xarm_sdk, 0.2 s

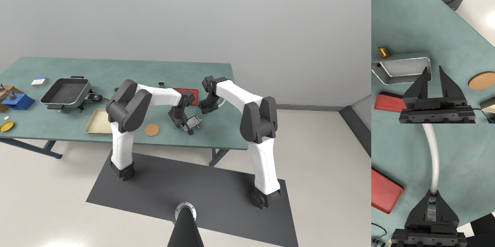R 509 -62 57, 6 16 -99, -80 -58 -14, 17. L 374 103 24, 11 13 -99, -69 73 2, 29. Camera 20 12 690, 50 9 -86, 18 -98 0
right.set_servo_cartesian([508.8, -62.1, 56.9, -171.8, 5.2, -53.6])
right.set_gripper_position(189)
left.set_servo_cartesian([374.5, 102.9, 24.0, 178.6, 9.7, -136.8])
left.set_gripper_position(325)

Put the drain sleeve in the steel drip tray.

right.set_servo_cartesian([484.6, -34.3, 60.7, -172.5, 5.3, -54.8])
right.set_gripper_position(76)
left.set_servo_cartesian([371.7, 106.4, 52.1, 178.9, 9.9, -136.7])
